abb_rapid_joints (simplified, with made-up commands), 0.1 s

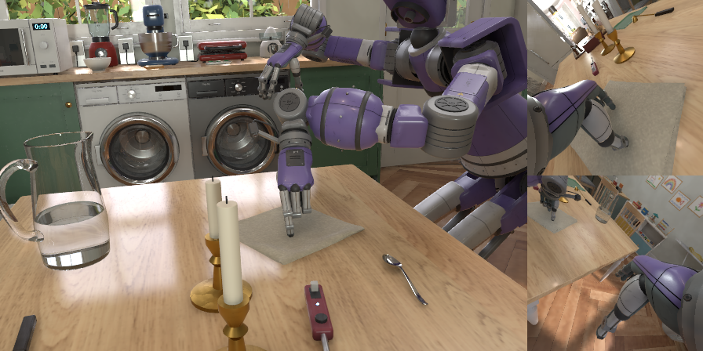R joints 135 58 -73 128 -99 81 -133, 480 -130 188, 0 0 -100, 91 42 0, 96, tips 15 -12 123, 21 106 124, 4 106 125, -13 107 122. L joints 103 50 -63 88 37 -109 104, 597 377 16, 1 1 -100, -21 -98 -1, 41, tips 15 -9 125, 15 -85 126, 6 -43 75, -10 -40 66. Torso joints 244. Camera 795 1202 375, -17 -94 -30, -98 19 -4
T_ROB_R: MoveAbsJ [134.8,57.8,-72.6,127.7,-98.9,80.5,-133.3], v10, fine, tool0;
T_ROB_R: g_MoveTo 96.0;
T_ROB_R: Set_thumb [14.9,-12.0,123.1];
T_ROB_R: Set_index [21.1,105.6,124.2];
T_ROB_R: Set_middle [3.9,106.3,125.3];
T_ROB_R: Set_ring [-12.5,106.7,121.6];
T_ROB_L: MoveAbsJ [103.1,49.6,-63.4,88.3,37.4,-108.7,103.8], v10, fine, tool0;
T_ROB_L: g_MoveTo 40.6;
T_ROB_L: Set_thumb [14.5,-8.6,124.5];
T_ROB_L: Set_index [15.2,-85.1,125.7];
T_ROB_L: Set_middle [6.4,-43.3,74.8];
T_ROB_L: Set_ring [-9.7,-40.5,66.5];
Set_torso [243.5];

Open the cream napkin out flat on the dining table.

T_ROB_R: MoveAbsJ [134.8,57.7,-72.6,127.6,-98.9,80.5,-133.3], v10, fine, tool0;
T_ROB_L: MoveAbsJ [102.4,50.5,-63.7,89.7,37.2,-107.8,103.0], v60, fine, tool0;
T_ROB_L: g_MoveTo 40.9;
T_ROB_L: Set_thumb [15.2,-8.5,124.7];
T_ROB_L: Set_index [15.2,-84.6,125.7];
T_ROB_L: Set_middle [6.4,-43.3,74.2];
T_ROB_L: Set_ring [-9.6,-40.5,66.6];
